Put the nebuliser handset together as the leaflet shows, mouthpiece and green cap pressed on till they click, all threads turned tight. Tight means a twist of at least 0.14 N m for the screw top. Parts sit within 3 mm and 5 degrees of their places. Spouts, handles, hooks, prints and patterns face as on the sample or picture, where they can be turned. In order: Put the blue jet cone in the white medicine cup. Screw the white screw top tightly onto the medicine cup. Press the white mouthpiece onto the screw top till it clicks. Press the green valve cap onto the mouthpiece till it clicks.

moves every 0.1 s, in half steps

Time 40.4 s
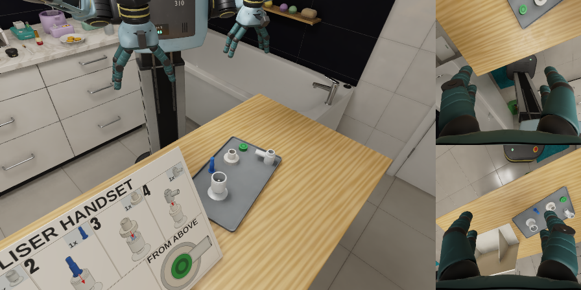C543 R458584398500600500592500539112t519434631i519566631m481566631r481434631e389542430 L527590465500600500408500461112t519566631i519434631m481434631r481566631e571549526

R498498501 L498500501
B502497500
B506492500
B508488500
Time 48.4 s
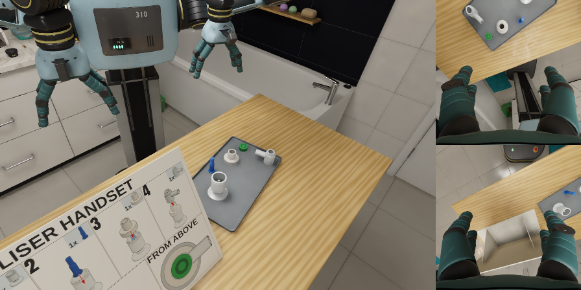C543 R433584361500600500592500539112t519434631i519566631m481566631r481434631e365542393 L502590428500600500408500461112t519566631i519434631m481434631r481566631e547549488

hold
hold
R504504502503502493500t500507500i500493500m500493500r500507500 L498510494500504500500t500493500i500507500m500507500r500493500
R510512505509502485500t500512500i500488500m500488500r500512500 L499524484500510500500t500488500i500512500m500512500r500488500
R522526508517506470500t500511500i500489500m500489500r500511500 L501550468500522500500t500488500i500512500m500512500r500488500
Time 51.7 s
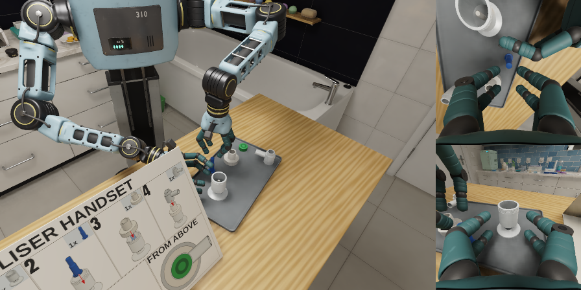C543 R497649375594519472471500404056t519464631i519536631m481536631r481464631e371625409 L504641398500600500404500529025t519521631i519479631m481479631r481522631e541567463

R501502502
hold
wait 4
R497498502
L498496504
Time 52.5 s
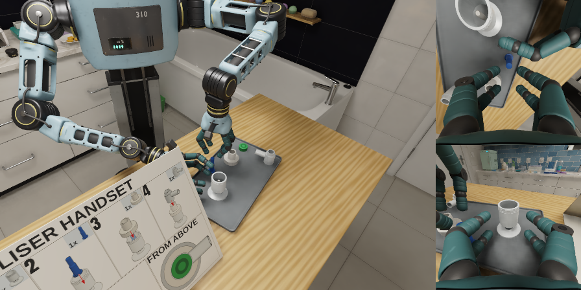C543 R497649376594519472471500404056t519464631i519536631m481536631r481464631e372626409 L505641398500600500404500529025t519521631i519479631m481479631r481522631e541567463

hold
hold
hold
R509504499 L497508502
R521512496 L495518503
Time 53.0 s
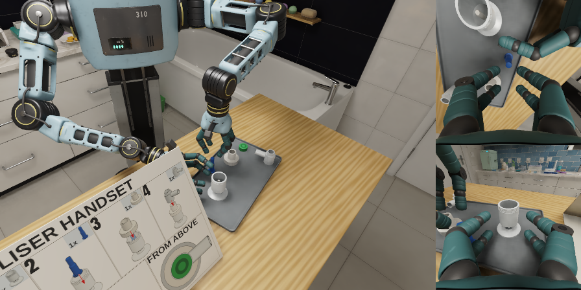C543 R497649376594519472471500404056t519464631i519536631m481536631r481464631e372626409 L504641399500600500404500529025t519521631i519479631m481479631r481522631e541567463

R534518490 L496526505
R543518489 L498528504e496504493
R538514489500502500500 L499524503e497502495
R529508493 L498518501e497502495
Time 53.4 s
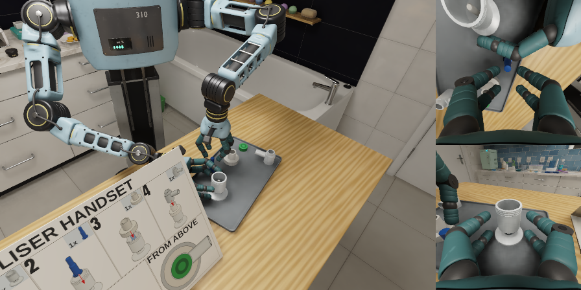C543 R504653373594519472471500404056t519464631i519536631m481536631r481464631e380627410 L504646399500600500404500529025t519521631i519479631m481479631r481522631e541568462

R514504496 Le498504497
L497504502
hold
hold
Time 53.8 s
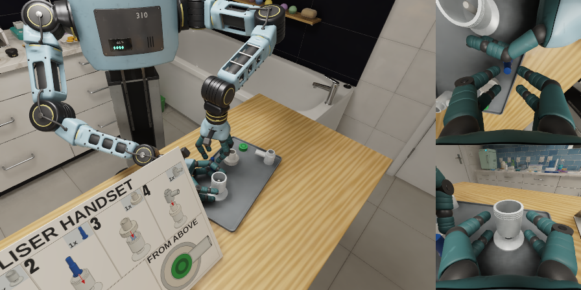C543 R506653373594519471471500404056t519464631i519536631m481536631r481464631e383627411 L504647399500600500404500529025t519521631i519479631m481479631r481522631e541568462

hold
Rt500506500i500494500m500494500r500506500 L500500500t500495500i500506500m500506500r500494500
Rt500512500i500488500m500488500r500512500 L499502498
Rt500512500i500488500m500488500r500512500 Lt500495500i500506500m500506500r500494500
Rt500502500i500498500m500498500r500502500 Lt500495500i500506500m500506500r500494500
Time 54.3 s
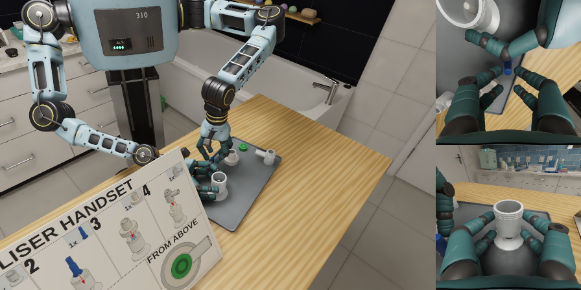C543 R506653373594519471471500404041t519472631i519530631m481530631r481471631e383627411 L504647399500600500404500529017t519517631i519484631m481484631r481517631e541569462

R498500501t500505498i500490498m500491498r500509498 Lt500495500i500506500m500506500r500494500
Rt500512496i500481494m500483495r500517495 Lt500495500i500506500m500506500r500494500
Rt500516495i500475492m500477492r500523492 Lt500499500i500501500m500506500r500494500
Rm500484494r500516494 L498498501i500501499m500506500r500494500
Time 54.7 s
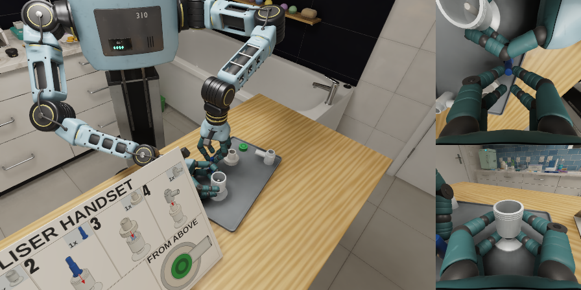C543 R506653373594519471471500404036t519475630i519526631m481518629r481482629e383627411 L504647399500600500404500529009t519513632i519488632m481490632r481511631e541568462

Rt500518495i500473491m500486495r500513495 Lt500498499i500504498m500503499
L498500501t500492497i500513495m500509496r500491496
Ri500474491 Lt500486494i500521490m500517490r500484490
L499496503t500482492i500527486m500522486r500478486
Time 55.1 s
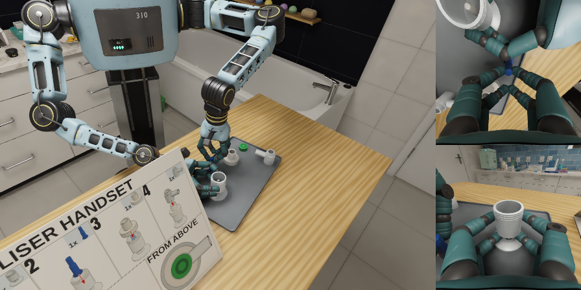C543 R506653373594519471471500404035t519475630i519526631m481517629r481484628e383627411 L504647399500600500404500529007t519512631i519489631m481494631r481506631e541569462

R498500501 L498482504499498498500t500483492i500526486
L498464504499494498500
L499438503500480500500r500480488
L499416498500464500500m500520488
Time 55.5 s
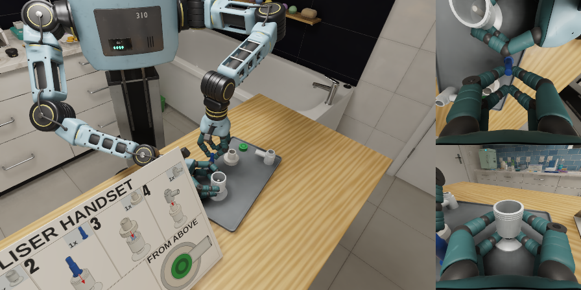C543 R506653373594519471471500404035t519475630i519526631m481517629r481484628e383627411 L504642399500600500403500525006t519511631i519489631m481495630r481505630e541566463

L500402486500452500500
L499402469500446500500
L501422440500444500500
L505450416500444500500
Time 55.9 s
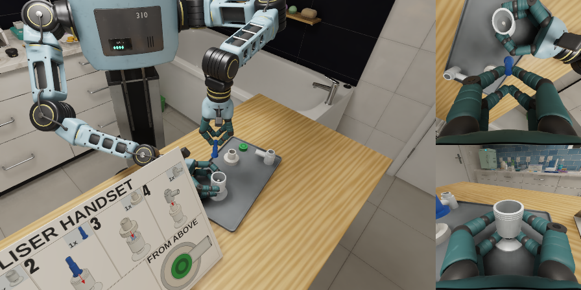C543 R506653373594519471471500404035t519475630i519526631m481517629r481484628e383627411 L504627395500600499400500498006t519511631i519489631m481495630r481506630e539560461

L505482404500446500500
L505504409500450500500
L502520437500464500500
L502526466499480498500
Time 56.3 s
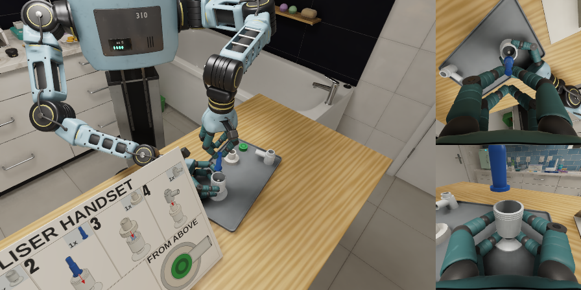C543 R506653373594519471471500404035t519475630i519526631m481517629r481484628e383627411 L505624378499600501407500464006t519511631i519489631m481495630r481505630e530562450

L501522490
L502514499
L499508503
Rt500517495r500512496
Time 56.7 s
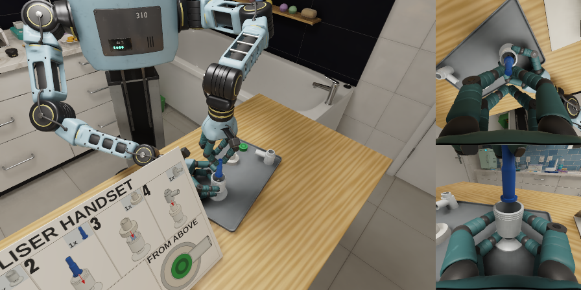C543 R506653373594519471471500404035t519475630i519526631m481517629r481484628e383627411 L506627377500600500408500461006t519511631i519489631m481495630r481505630e529563449

L498502501
hold
hold
hold
L497506502499500498500
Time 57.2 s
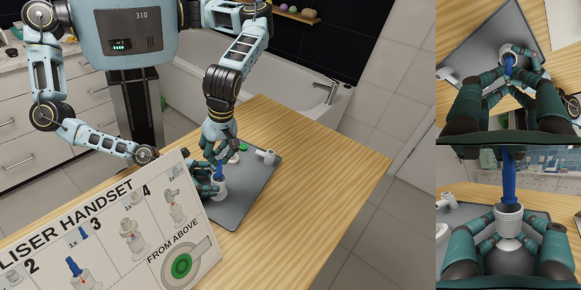C543 R506653373594519471471500404035t519475630i519526631m481517629r481484629e383627411 L506628376500600500408500461006t519511631i519489631m481495630r481505630e529563449

L497514502501500497500
L497522502
L498524501
Ri500473490 L499524503499500498500
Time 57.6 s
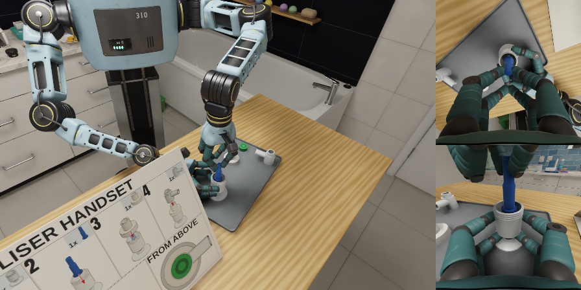C543 R506653373594519471471500404035t519475630i519526631m481517629r481484629e383627411 L505632376502600501408502461006t519511631i519489631m481495630r481505630e528565448

L499524503
L499526503e496506493
L498528501
L498528501
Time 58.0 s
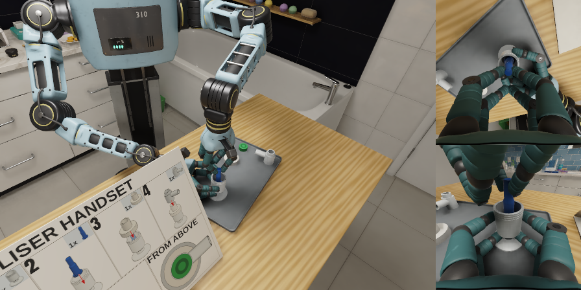C543 R506653373594519471471500404035t519475630i519526631m481517629r481484629e383626411 L506636377502600500408502461006t519511631i519489631m481495630r481505630e528566448

L498526501
L499520503
L499514503
hold
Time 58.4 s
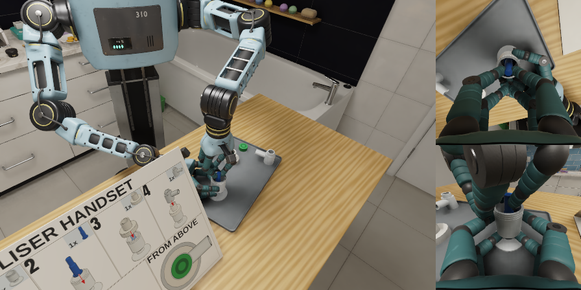C543 R506653373594519471471500404035t519475630i519526631m481517629r481484629e383626411 L506640377502600500408502461006t519511631i519489631m481495630r481505630e528568448

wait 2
L498500501t500488494i500520490m500516491r500484491
Lt500496498i500507497m500505497r500495497
Lt500501500i500499500m500499500r500501500
Lt500503500i500497500m500497500r500503500
L498498501t500505500i500495500m500495500r500505500
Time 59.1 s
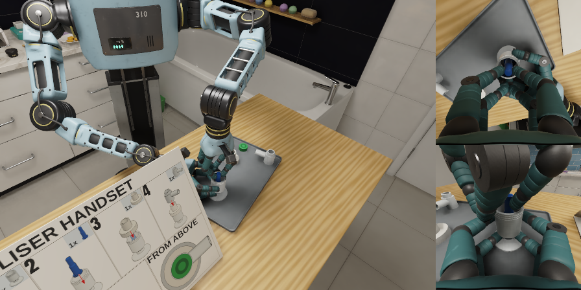C543 R506653373594519471471500404035t519475630i519526631m481517629r481484629e383626411 L505641377502600500408502461011t519513631i519486632m481493630r481508630e528568447

L500494500t500517500i500484499m500481500r500518500
L501482502500498500500t500519500i500480499m500477501r500523501
L502470506500494500500t500516500
L507462526500472500500t500506500i500492500m500489500r500511500
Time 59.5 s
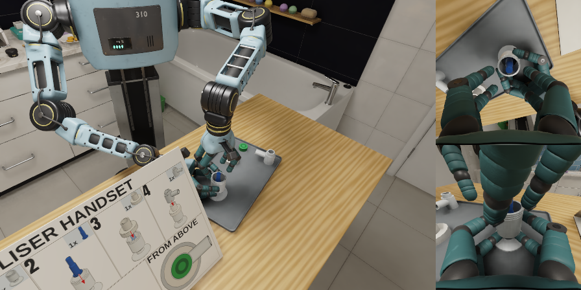C543 R506653373594519471471500404035t519475630i519526631m481517629r481484629e383626411 L506637377502600500409502459048t519532631i519468631m481472631r481529631e528567448

L518466550498448501500i500498500
L530486576498428501500m500497500
Rm500487496r500511497 L537510590499418503500
L540526598499414503500
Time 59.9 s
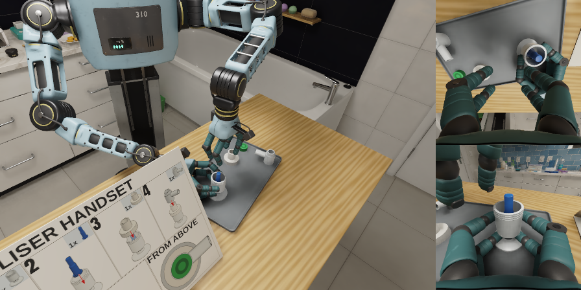C543 R506653373594519471471500404035t519475630i519526631m481517629r481484629e383626411 L511636390501600499435500424049t519532631i519467631m481468631r481532631e537563458

L539534601501412502500
L537538595501416502500e544504576
L533540584501424502500e534504568
L522540557501444502500
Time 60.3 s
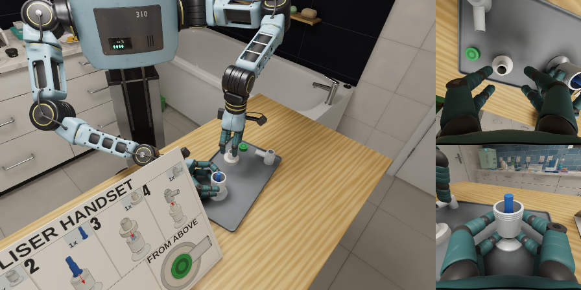C543 R506653373594519471471500404035t519475630i519526631m481517629r481484629e383626411 L517641404501600499474499403049t519532631i519467631m481468631r481532631e546564472

L510534530501468502500
L501524509
L499514503
L498508501502500499500
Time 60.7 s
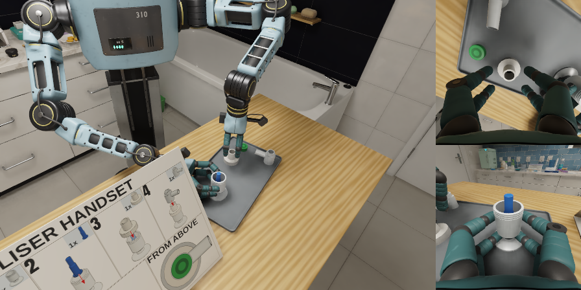C543 R506653373594519471471500404035t519475630i519526631m481517629r481484629e383626411 L519647408500600499488499401049t519532631i519467631m481468631r481532631e547566474

hold
hold
hold
L497514499
L499528498
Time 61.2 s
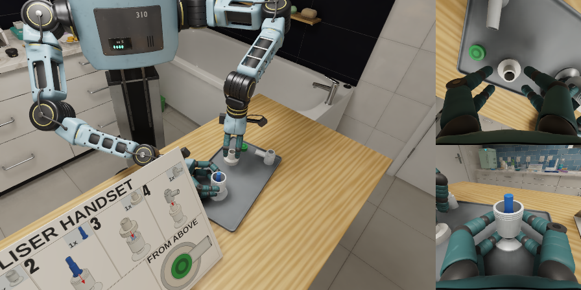C543 R506653373594519471471500404035t519475630i519526631m481517629r481484629e383626411 L519648408500600500488500401049t519532631i519467631m481468631r481532631e547566474

L499546498
L499554498
L498546501
L498532501
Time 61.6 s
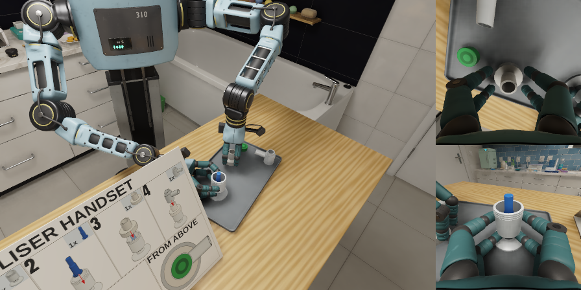C543 R506653373594519471471500404035t519475630i519526631m481517629r481484629e383626411 L519656407500600500488500401049t519532631i519467631m481468631r481532631e546570471

L498514501
L498506501
L498502501
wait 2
L498504501t500490500i500511500m500509500r500495500
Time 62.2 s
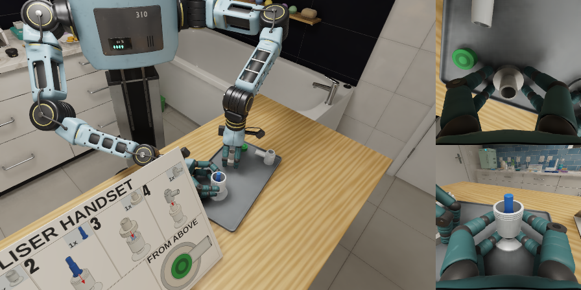C543 R506653373594519471471500404035t519475630i519526631m481517629r481484629e383626411 L519658407500600500488500401049t519532631i519467631m481468631r481532631e546570471

Lm500510500
Lt500495500i500507500m500505500
Lt500496500i500506500m500506500r500495500
L499504498t500499500i500506500r500495500
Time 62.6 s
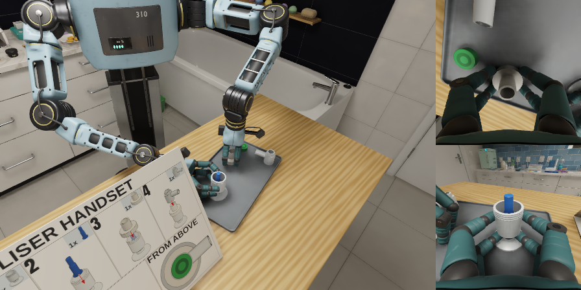C543 R506653373594519471471500404035t519475630i519526631m481517629r481484629e383626411 L519658407500600500488500401037t519525631i519472632m481471632r481527631e546570471

Lr500495500
L499502498i500502499m500506499r500499500
L499500498t500498500i500503499m500503499r500498500
L499490498498498501500t500495499i500509498m500508498r500493498
L497474499498494501500t500492498i500513497m500513497r500488497
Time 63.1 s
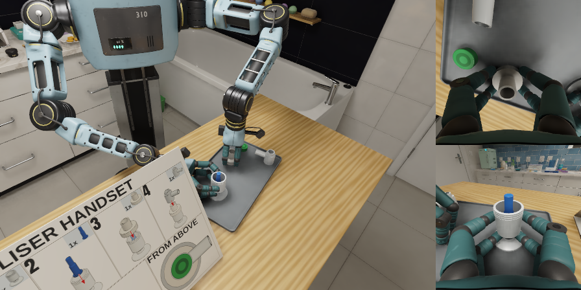C543 R506653373594519471471500404035t519475630i519526631m481517629r481484629e383626411 L519658407500600500488500401035t519524631i519473631m481472631r481525631e546570471

L493448490500476500500i500513497m500513497r500487497
L490428478500454500500
L484420453500438500500t500493498r500488497
L477424434500428500500e470468450
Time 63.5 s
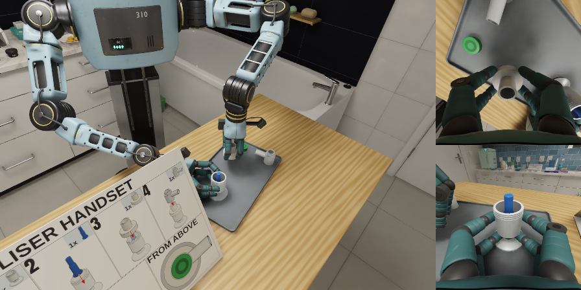C543 R506653373594519471471500404035t519475630i519526631m481517629r481484629e383626411 L518647403500600500511500401033t519523631i519474631m481474631r481524631e545567470

L470432417500426500500
L468440409500424500500
L465446406500424500500
L465452406500424500500
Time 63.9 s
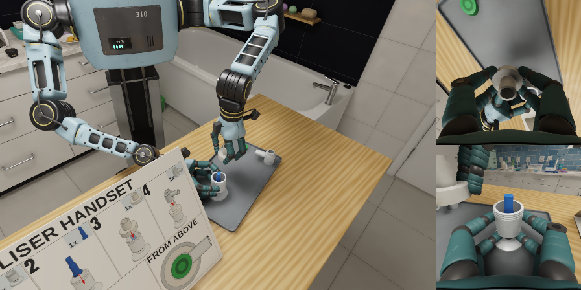C543 R506653373594519471471500404035t519475630i519526631m481517629r481484629e383626411 L513637390500600500549500413033t519523631i519474631m481474631r481524631e537562458

L469470411499428498500
L472492423497436499500
L482512450497456499500
Ri500472489 L491522475497476499500
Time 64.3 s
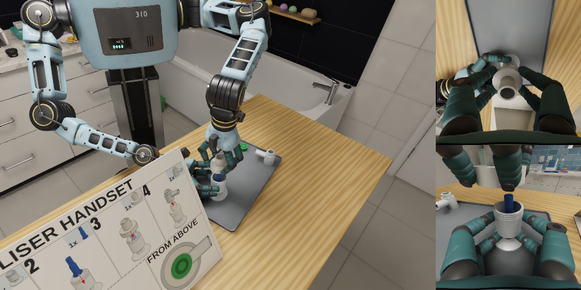C543 R506653373594519471471500404035t519475630i519526631m481517629r481484629e383626411 L507633373500600501583501444033t519523631i519474631m481474631r481524631e526564446

L498520494
L501514502
hold
L499504503
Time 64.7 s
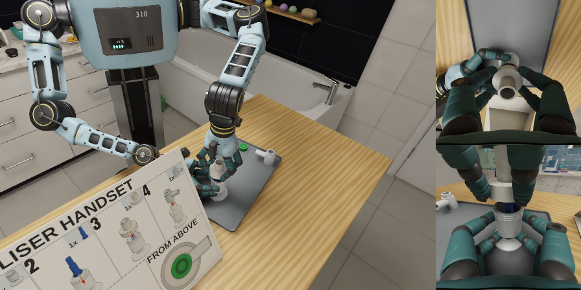C543 R506653373594519471471500404035t519475630i519526631m481517629r481484629e383626411 L507636372500600500585500447033t519523631i519474631m481474631r481524631e525565446

hold
hold
hold
L501506502499500498500
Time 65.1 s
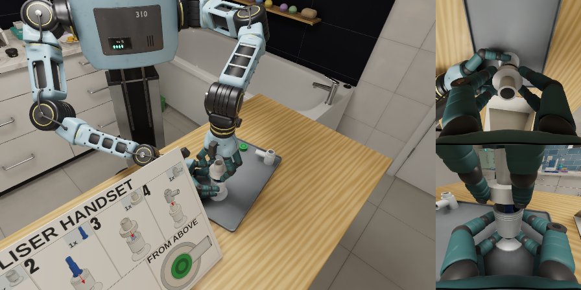C543 R506653373594519471471500404035t519475630i519526631m481517629r481484629e383626411 L507636372500600500585500447033t519523631i519474631m481474631r481524631e525565446

L501514502
L501518502
L501518502
L501516502
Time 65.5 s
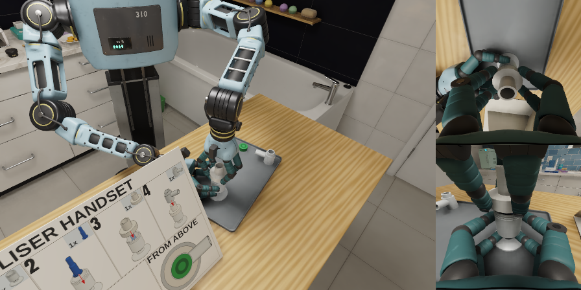C543 R506653373594519471471500404035t519475630i519526631m481517629r481484629e383626411 L508639372501600499585499447033t519523631i519474631m481474631r481524631e525566445

L499514503
L498512501
L498510501
L498508501
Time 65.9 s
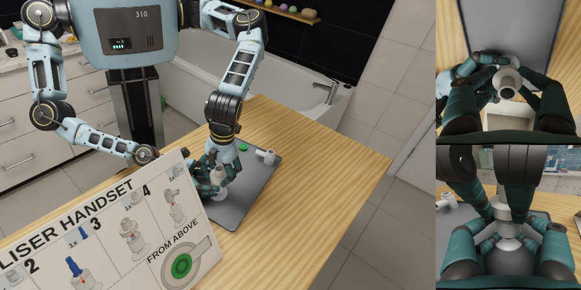C543 R506653373594519471471500404035t519475630i519526631m481517629r481484629e383626411 L508642372501600499585499447033t519523631i519474631m481474631r481524631e525568445

L499506503
hold
hold
hold
L498502501500522500500
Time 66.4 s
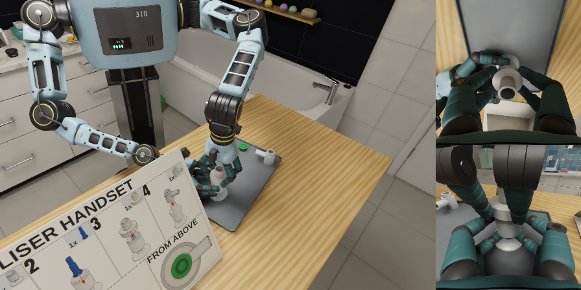C543 R506653373594519471471500404035t519475630i519526631m481517629r481484629e383626411 L508642372501600499585499447032t519523631i519474631m481474631r481524631e525568445

L498502501501548497500
L498502501501580497500
L498504501502604499500
L498504501502620499500
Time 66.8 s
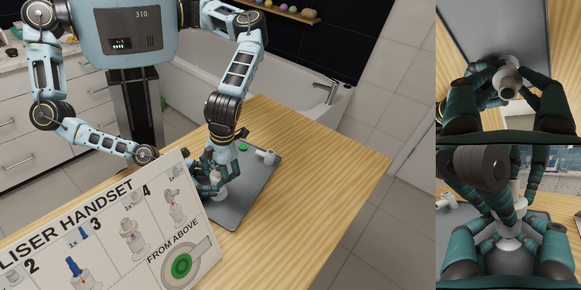C543 R506653373594519471471500404035t519475630i519526631m481517629r481484629e383626411 L508642372501600499557499418032t519523631i519474631m481474631r481524631e525569445

L498504501502626499500
L498502501502628499500
L498502501502628499500
L497502499502628499500e495506496
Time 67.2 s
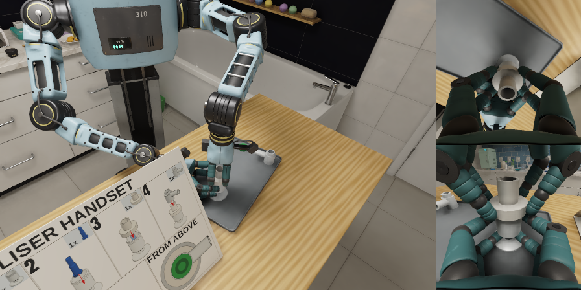C543 R506653373594519471471500404035t519475630i519526631m481517629r481484629e383626411 L508642372501600500483500401032t519523631i519474631m481474631r481524631e525570445

L498502501500626500500r501487496
L497502502500626500500
L497502502500626500500
L497502502501628497500
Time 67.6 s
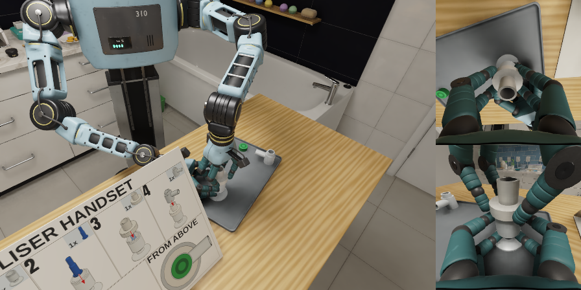C543 R506653373594519471471500404035t519475630i519526631m481517629r481484629e383626411 L507642372501600499419500441032t519523631i519474631m481474631r481524631e525571445

L498502501501628497500
L498502501502628499500
L499502503502626499500
L498502504502626499500
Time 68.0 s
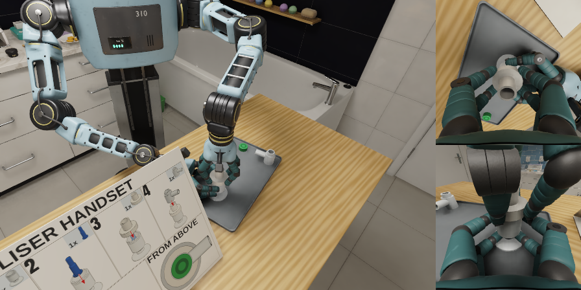C543 R506653373594519471470500404035t519475630i519526631m481517629r481484629e383626411 L507642372501600499401501515032t519523631i519474631m481474631r481524631e525572445

L498502504502626499500
L499502503502628499500
L499502503502628499500e499502498
L499502503502628499500
